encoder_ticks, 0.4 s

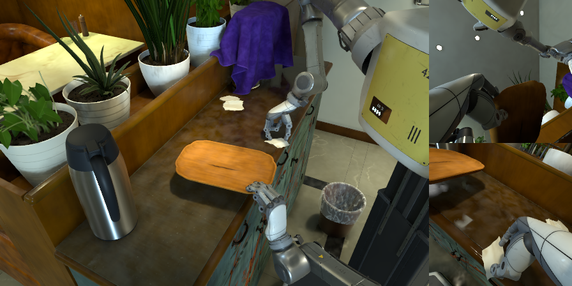R joints -47 95 -44 136 -39 -48 149, 177 -418 970, -2 25 -97, 82 -55 -16, 27, tips 14 21 134, 16 80 135, 7 47 80, -11 43 72. L joints 21 18 -83 81 26 67 -14, 389 -143 1028, 35 -93 12, 18 -6 -98, 1, tips 17 -40 133, 24 -59 134, 4 -56 135, -11 -60 130. Torso joints 918. Camera 681 456 1703, -22 -76 -61, -96 29 -2
1514,3129,1550,3594,1603,1497,3743,27,14,21,134,16,80,135,7,47,80,-11,43,72,2285,2249,1109,2967,2345,2810,1886,1,17,-40,133,24,-59,134,4,-56,135,-11,-60,130,918

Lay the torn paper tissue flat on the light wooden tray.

1506,3119,1544,3597,1595,1492,3737,27,14,21,134,16,81,136,7,47,81,-11,43,72,2286,2246,1108,2962,2343,2819,1886,0,12,-79,112,22,-46,129,5,-43,127,-11,-55,127,918
